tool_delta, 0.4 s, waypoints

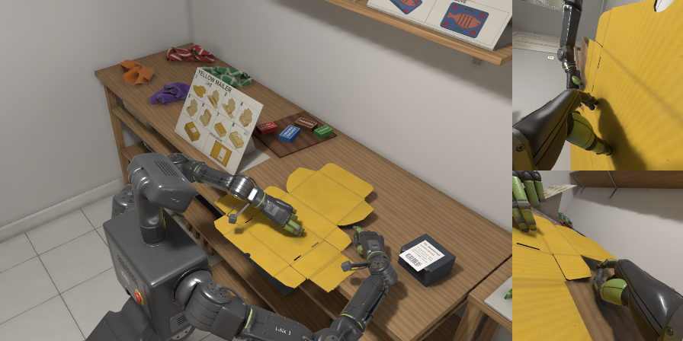R 337 1192 1127, -5 82 56, 3 -56 83, 0, tips 33 78 94, 29 110 122, 5 40 64, -10 37 59, -22 38 55. L 110 1166 1207, 52 76 39, -64 6 76, 80, tips 11 0 126, 20 -98 126, 6 -92 126, -10 -40 64, -21 -39 57. Base. Camera 2022, 0 61 79, 100 0 0

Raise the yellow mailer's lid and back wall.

R505533524497508498500t500500500i499500500m500500501r500500500l500500500 L506502509498502501492t504496500i503504500m500498500r500500495l501500497 B500500500
